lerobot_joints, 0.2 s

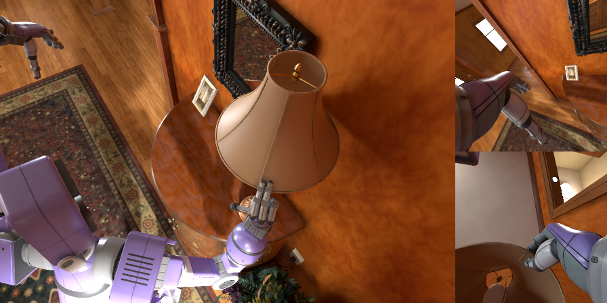R joints 22 33 50 126 33 26 23, 220 -450 603, 56 -4 83, -83 5 56, 0, tips 15 37 125, 23 54 126, 7 51 126, -10 41 63. L joints 146 25 -68 52 80 -115 27, 446 194 635, 0 0 -100, -100 0 0, 96, tips 15 12 123, 21 -106 124, 4 -106 125, -13 -107 122. Torso joints 526. Camera -82 -401 1246, 50 8 -87, 20 -98 3
{"right_j1.pos": 22.1, "right_j2.pos": 33.2, "right_j3.pos": 50.0, "right_j4.pos": 126.1, "right_j5.pos": 32.9, "right_j6.pos": 25.9, "right_j7.pos": 22.6, "right_grip.pos": 0, "right_thumb_x.pos": 14.6, "right_thumb_y.pos": 37.1, "right_thumb_z.pos": 124.7, "right_index_x.pos": 23.5, "right_index_y.pos": 53.6, "right_index_z.pos": 125.6, "right_middle_x.pos": 6.9, "right_middle_y.pos": 51.1, "right_middle_z.pos": 125.6, "right_ring_x.pos": -9.8, "right_ring_y.pos": 41.2, "right_ring_z.pos": 62.8, "left_j1.pos": 146.3, "left_j2.pos": 25.1, "left_j3.pos": -68.1, "left_j4.pos": 52.4, "left_j5.pos": 80.3, "left_j6.pos": -115.0, "left_j7.pos": 26.7, "left_grip.pos": 100, "left_thumb_x.pos": 15.0, "left_thumb_y.pos": 12.0, "left_thumb_z.pos": 123.1, "left_index_x.pos": 21.1, "left_index_y.pos": -105.7, "left_index_z.pos": 124.2, "left_middle_x.pos": 4.0, "left_middle_y.pos": -106.2, "left_middle_z.pos": 125.3, "left_ring_x.pos": -12.5, "left_ring_y.pos": -106.9, "left_ring_z.pos": 121.5, "t1.pos": 525.7}

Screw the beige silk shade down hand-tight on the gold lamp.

{"right_j1.pos": 27.8, "right_j2.pos": 25.8, "right_j3.pos": 43.6, "right_j4.pos": 134.2, "right_j5.pos": 22.4, "right_j6.pos": 19.5, "right_j7.pos": 6.0, "right_grip.pos": 0, "right_thumb_x.pos": 14.8, "right_thumb_y.pos": 41.5, "right_thumb_z.pos": 123.8, "right_index_x.pos": 23.0, "right_index_y.pos": 51.7, "right_index_z.pos": 124.9, "right_middle_x.pos": 6.5, "right_middle_y.pos": 48.0, "right_middle_z.pos": 124.3, "right_ring_x.pos": -9.8, "right_ring_y.pos": 41.2, "right_ring_z.pos": 62.7, "left_j1.pos": 146.3, "left_j2.pos": 25.1, "left_j3.pos": -68.1, "left_j4.pos": 52.2, "left_j5.pos": 80.2, "left_j6.pos": -114.9, "left_j7.pos": 26.5, "left_grip.pos": 100, "left_thumb_x.pos": 15.0, "left_thumb_y.pos": 12.0, "left_thumb_z.pos": 123.1, "left_index_x.pos": 21.1, "left_index_y.pos": -105.7, "left_index_z.pos": 124.2, "left_middle_x.pos": 4.0, "left_middle_y.pos": -106.2, "left_middle_z.pos": 125.3, "left_ring_x.pos": -12.5, "left_ring_y.pos": -106.9, "left_ring_z.pos": 121.5, "t1.pos": 525.7}
